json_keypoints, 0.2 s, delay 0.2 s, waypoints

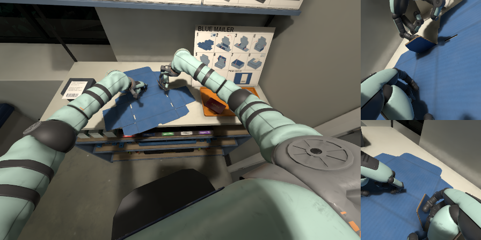R 620 -142 52, -23 40 -89, 97 5 -23, 28, tips 13 10 91, 13 66 92, 5 37 63. L 644 -32 1, 1 0 -100, -68 73 0, 29, tips 12 -10 91, 13 -68 91, 5 -37 62. Base. Camera 137 -29 531, 46 -23 -86, -37 -93 6
{"right": {"points": [647.3, -189.5, 158.9, 596.2, -143.2, 57.7, 643.2, -140.7, 46.7], "thumb": [13.3, 10.4, 90.7], "index": [13.5, 65.9, 91.9], "middle": [5.3, 36.9, 62.5]}, "left": {"points": [643.3, -32.0, 121.1, 627.2, -13.6, 1.1, 661.0, -49.7, 1.2], "thumb": [12.5, -10.2, 90.6], "index": [12.9, -67.6, 91.4], "middle": [5.3, -36.8, 62.5]}, "base": [0.0, 0.0, 0.000]}

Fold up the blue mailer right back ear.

{"right": {"points": [646.2, -150.5, 129.6, 596.3, -126.0, 20.5, 642.1, -112.9, 13.2], "thumb": [13.1, 10.4, 90.4], "index": [12.5, 67.6, 92.5], "middle": [5.3, 37.2, 62.2]}, "left": {"points": [643.4, -31.9, 117.1, 626.2, -13.0, -2.9, 661.4, -49.6, -2.9], "thumb": [15.3, -10.3, 90.6], "index": [11.9, -71.6, 92.4], "middle": [4.9, -36.7, 62.0]}, "base": [0.3, 0.9, 0.000]}
